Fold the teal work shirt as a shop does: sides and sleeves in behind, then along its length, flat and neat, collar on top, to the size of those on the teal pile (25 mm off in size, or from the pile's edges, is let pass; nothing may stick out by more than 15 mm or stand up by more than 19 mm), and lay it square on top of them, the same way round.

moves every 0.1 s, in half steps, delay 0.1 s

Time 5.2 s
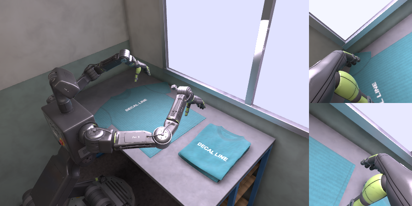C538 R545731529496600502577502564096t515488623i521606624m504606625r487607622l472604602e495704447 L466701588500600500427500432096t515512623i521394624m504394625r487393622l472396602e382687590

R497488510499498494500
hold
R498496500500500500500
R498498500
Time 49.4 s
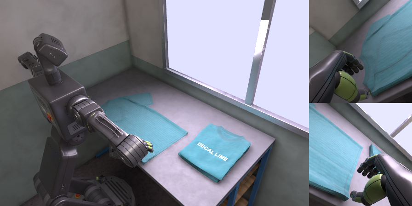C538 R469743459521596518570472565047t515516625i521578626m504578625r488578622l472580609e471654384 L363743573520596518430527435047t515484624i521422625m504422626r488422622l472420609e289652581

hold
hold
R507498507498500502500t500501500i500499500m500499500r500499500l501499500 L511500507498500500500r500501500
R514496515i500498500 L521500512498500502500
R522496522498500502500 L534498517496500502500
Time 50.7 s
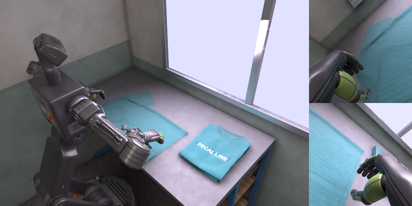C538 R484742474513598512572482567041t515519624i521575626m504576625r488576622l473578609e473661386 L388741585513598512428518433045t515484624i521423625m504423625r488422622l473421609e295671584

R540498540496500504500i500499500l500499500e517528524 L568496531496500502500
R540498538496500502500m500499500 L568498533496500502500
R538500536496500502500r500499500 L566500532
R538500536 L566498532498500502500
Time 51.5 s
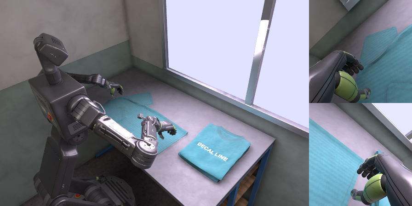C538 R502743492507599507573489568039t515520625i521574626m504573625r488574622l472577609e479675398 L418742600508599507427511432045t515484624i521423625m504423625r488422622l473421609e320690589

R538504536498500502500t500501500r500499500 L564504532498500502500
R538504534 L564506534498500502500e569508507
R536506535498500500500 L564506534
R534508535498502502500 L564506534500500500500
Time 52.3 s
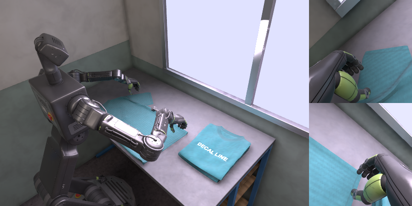C538 R519747508504600504573495568037t515521625i521573626m504573625r488573622l472575609e485685415 L448746614505600504427506432045t515484624i521423625m504423625r488422622l473421609e350695590

R532510533500500500500 L560510534
R529510527 L551510531
R522508522500500500500 L543508524
R516504516 L532504519
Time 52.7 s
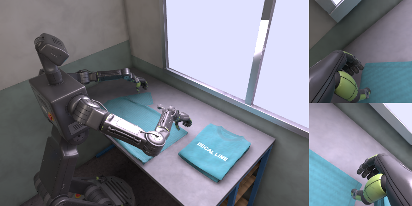C538 R526750515503600503573496568037t515521625i521573626m504572625r488573622l472575609e486688424 L461750622504600503426505432045t515484624i521423625m504423625r488422622l473421609e366694586

R509502511 L521502512
R505500506 L509500507
hold
L496498500500500500500
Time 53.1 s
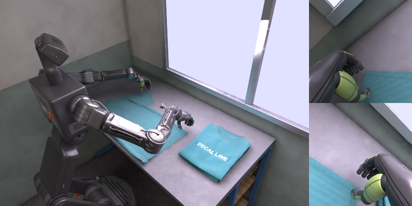C538 R529752518503600503573496568037t515521625i521573626m504572625r488573622l472575609e487689428 L467751624504600503426505432045t515484624i521423625m504423625r488422622l473421609e374692584

hold
hold
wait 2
R496496498 L496496496
hold
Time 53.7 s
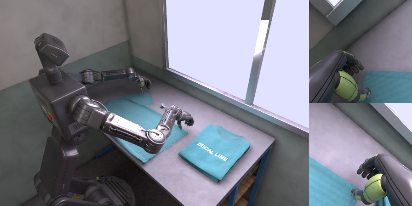C538 R529751518503600503573495568037t515521625i521573626m504572625r488573622l472575609e487689428 L467751625504600503426505432045t515484624i521423625m504423625r488422622l473421609e374692584

R496496498
hold
hold
R496500498498500500500 L494500497
R496504496498500502500 L493504493e498496502
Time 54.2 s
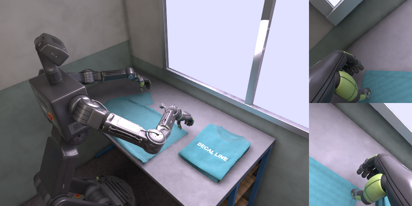C538 R529751518503600503573495568037t515521625i521573626m504572625r488573622l472575609e487689427 L466751624504600503426505432045t515484624i521423625m504423625r488422622l473421609e374692584

R495506494498500504500 L491508491
R493510493496500504500 L491508491
R493514493496500502500 L491516489
R495518494496500502500 L493518493
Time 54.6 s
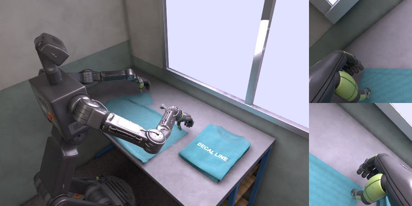C538 R528753516500600501573499568037t515521625i521573626m504572625r488573622l472575609e486689428 L465753623504600503426505432045t515484624i521423625m504423625r488422622l473421609e372693584

R496520496 L496520496
R496522498 L498522498
R498518500 L498520498
R498514500 L496516500
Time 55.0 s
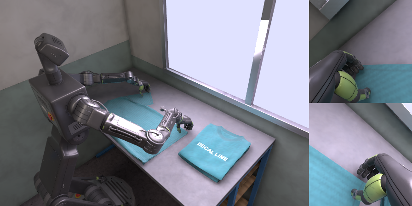C538 R528758516499600500573501568037t515521625i521573626m504572625r488573622l472575609e486691429 L465758622504600503426505432045t515484624i521423625m504423625r488422622l473421609e372695583

R498510500e501500506 L496510500
R498508500 L498506498
R498506498 L498504498
hold
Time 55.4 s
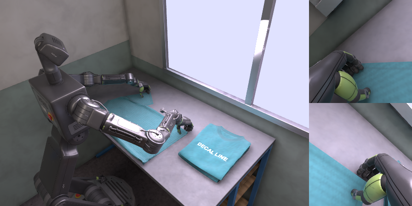C538 R528761516499600500573501568038t515520625i521573626m504572625r488573622l472575609e486691429 L464761622504600503426505433045t515483624i521423625m504423625r488422622l473421609e373696582

Rt500501500
hold
Ri500499500r500496500l500496500 Lr500504500l500504500
Rt501506499i500496500m500498500r500493500l500494500 Lt501491499i500504500m500503499r500506500l500506500
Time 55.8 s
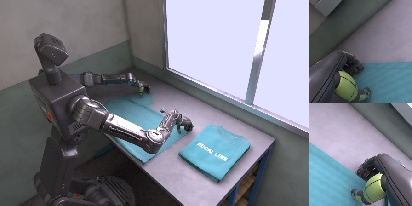C538 R528761516499600500573501568037t515521625i521573626m504572625r488573622l472575609e486691430 L465761622504600503426505433045t515483624i521423625m504423625r488423622l473421609e373695582

Rt500501500i500499500m500499500r500498500l500498500 Lt501483497i500508499m500505499
Rt501507499i500497499m500498499r500497500l500497500 Lt502478495i500511498m500507498r500503500
Rt501500500i500499500m500499500r500500499l500501500 Lt501484496i500509498m500506499r500503500l500503500
Rt501505500i500496500m500499500r500496500l500496500 Lt500494500i500505500r500505500l500505500
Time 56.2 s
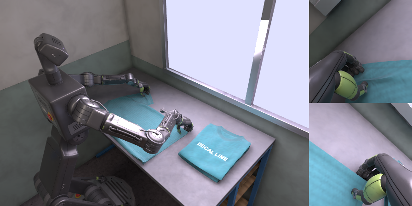C538 R528761516499600500573501568032t515523624i521570625m504570625r488568622l472570609e486691430 L464761622504600503426505433019t516466621i521433624m504429624r488429622l473427609e373696582

Rt500499500i500501500m500501500r500501500l500501500 Lt500503502i500501501m500502501r500505500l500505500
Rt501508499i500497499m500498500r500498500l500497500 Lt499506503i500499501m500502501r500505500l500505500
Rt501510498i500496499m500497499r500498500 Lm500502501r500504500l500504500
Rt501517496i499492498m500495499 Lt500504501r500502500l500502500
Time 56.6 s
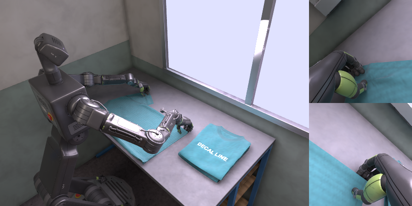C538 R528761516499600500573501568028t515525624i521567625m504570625r488567622l472568609e486691430 L464761622504600503426505433017t516466622i521435624m504433625r488435622l473433609e373696582

Rt502520494i499490498m500494499r500498500l500498500 L498500500t500507501i500497500m500499500r500498500l500498500
Rt501513496i500493498r500498500l500498500 Lt500510502i500495501m500496500r500493500l500493500
Rt500503500i500497500r500497500l500497500 Lt499510502i500495501r500493500l500493500
Rt499495503i500500501r500496500l501497500 Lt499510502m500496501l500495500
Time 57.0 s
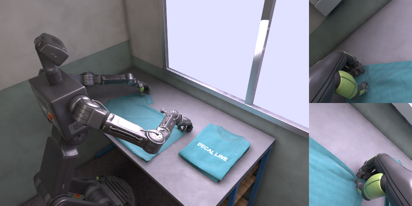C538 R528761516499600500573501568003t517543619i521559623m504563624r488564622l472565609e486691430 L465761622504600503426505433024t515471623i521431625m504431625r488432622l473430609e373696582

Rt499494503i500501501m500500501l501497500 Lt500509501
Rt499494502r500498500l500497500 Lt500507501i500501500m500501500r500501500l500501500
Rt499493502i500503501m500501501r500501500l499500500
Rt499491503i500505501m500502501r500504500l500504500 Lt500498500r500505500l500506500
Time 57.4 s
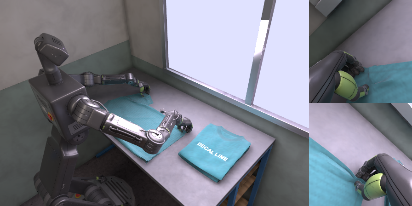C538 R528761516499600500573501568008t516539621i521560624m504563624r488560622l472562609e486691430 L465761622504600503426505433031t515476624i521430625m504429625r488429622l472427609e373696582

Rt499489503i500506501m500503501r500506500l500507500 Lt501492499i500503500m500501500
Rt499490502r500505500 Lt501487497i500505499m500502499
Rt500490502 Lt501489498r500502500
Rt500492502i500499500m500499500r499500500l500499500 Lt501493498i500504499m500503499r500503500l500502500
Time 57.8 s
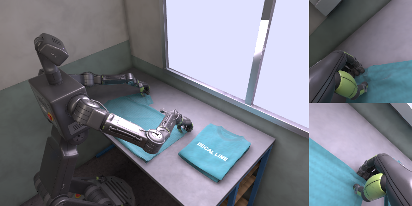C538 R528761516499600500573500568018t515533623i521566625m504565625r488566622l472568609e486691430 L464761622504600503426505432022t515469623i521433625m504431625r488434622l472432609e373696582

Rm500499500r500499500l500499500 Lt500496500
Rt500496501i501500500r500496500l500496500 Lt500495499i500504499m500503500l500502500
Rt501507498i500497499m500498499r500494500l500495500 Lt501490497i500506498m500504499r500501500
Rt501515496i500493498m500496499 Lt501492498i500505499m500504500r500502500l500502500
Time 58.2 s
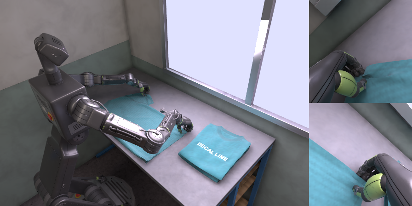C538 R528761516499600500573501568020t515530624i521565625m504565625r487564622l472566609e486691430 L464761622504600503426505433010t516461621i521438624m504434624r488436622l472435609e373696582

Rt502519494i499491497m500495498 Lt500498500i500502500l500502500
Rt502517493i500491497m500495498l501499500 Lr500503500l500503500
Rt502514495i500492498m500495499r500499500l501498500 Lm500501500r500503500l500503500
Rt501509496i500493498m500497499 Lt500503501i500500501
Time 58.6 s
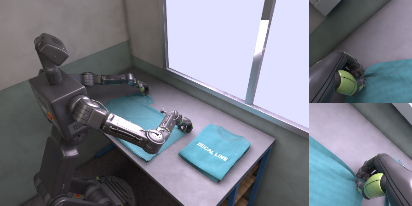C538 R528761516499600500573501568000t516544620i521559623m504560623r487560622l472562609e486691430 L465761622504600503426505433003t516457621i521441623m504438624r488439622l472437609e373696582

Rt502514494i499490497m500496499r500498500l500498500 Lt500498499i500502500m500502500
Rt501512495i499490497r500497500l500498500 Lt500496499i500504500r500501500l500501500
Rt501514494i499489497m501496499 Lt501488495i499507498m500504499
Rl500498500 Lt502484494i499509497m501505499r500501500l500501500
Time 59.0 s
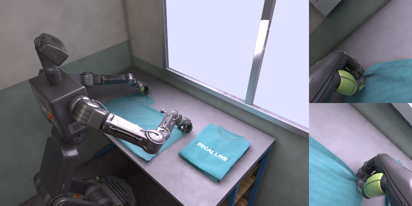C538 R528761516499600500573501568000t516545620i521559624m504558624r487557622l473560609e486691429 L464761622504600503426505433001t516457621i521442624m504440624r488441622l472439609e373696582

Rt502519491i500486495m500494498r500499500l500498500 Lt503478489i499513495m501507498r500502500l500502500
Rt502518491m500494498r500498500
Rt503523487i499482493m500492497l500498500 Lt504475486i500517493m500505498r500503500l500503500
Lt504476487
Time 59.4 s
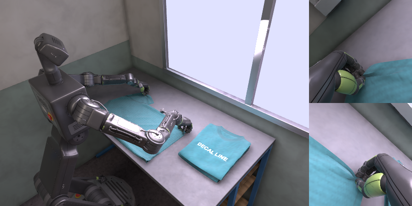C538 R528761516499600500573500568000t517546620i522559625m504557624r487556622l473558609e486691429 L465761622504600503426505433000t515455621i520441624m505445623r488443622l472441609e373696582

Rt503526486i498481492m501492497r500499500 Lt504474485i499519492m500505498
Rt503527485i499480492l500499500 Lt504475485i497520492r500502500l501501500
Ri500479491m501492496r500499500 Ll501501500
R500504498t504527484m500491496r500499500l500499500 Lt506475485i499521491m500504498
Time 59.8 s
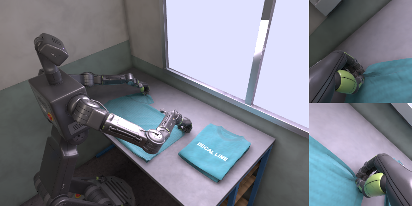C538 R528761516499600500573500568000t516547621i521559625m505556624r487554622l472556609e486691429 L464761622504600503426505433000t514452620i520441625m504447622r488446622l472443609e373696582

Rr500498500l500499500 L498502500t507475485i501522491m500505498l500501500
Rt502526485i492481492m500491496l500498500 Lt506475485r500501500l500501500
Lm500505499l500502500
Ri493480492m501491496r500499500 Li493517492m501506498r500502500
